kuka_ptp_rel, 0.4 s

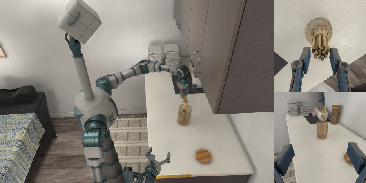R joints -1 27 28 125 -71 80 -50, 381 -249 312, 40 91 -7, 91 -40 8, 96. L joints 93 35 -79 77 -96 97 -6, 602 219 306, 14 0 -99, -73 -68 -10, 37. Torso joints 536. Base. Camera 316 -912 1299, -4 77 -64, 100 -1 -7

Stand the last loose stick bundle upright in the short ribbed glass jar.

R: PTP_REL {A1 0.05, A2 0.02, A3 -0.02, A4 -0.07, A5 0.01, A6 0.01, A7 0.00}
L: PTP_REL {A1 -0.04, A2 -0.60, A3 0.15, A4 -1.56, A5 -0.48, A6 -0.68, A7 -1.35}
L: GRIP(23.7)
